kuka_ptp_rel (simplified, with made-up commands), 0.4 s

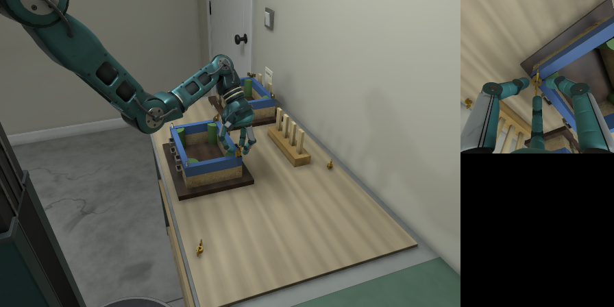R joints -27 25 80 -43 -103 -98, 505 128 136, 2 -3 -100, -40 91 -4, 33, tips 0 -25 153, 21 12 152, -21 12 152. Torso joints 836. Base. Camera 202 -697 709, 26 79 -56, 95 -32 -2

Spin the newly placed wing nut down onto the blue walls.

PTP_REL {A1 0.28, A2 -2.37, A3 4.36, A4 1.51, A5 0.76, A6 -4.43}
GRIP(44.6)
SET_thumb({thumb_x 0.0, thumb_y -4.9, thumb_z 0.0})
SET_index({index_x 5.6, index_y 2.9, index_z 0.0})
SET_middle({middle_x -4.6, middle_y 2.4, middle_z 0.0})
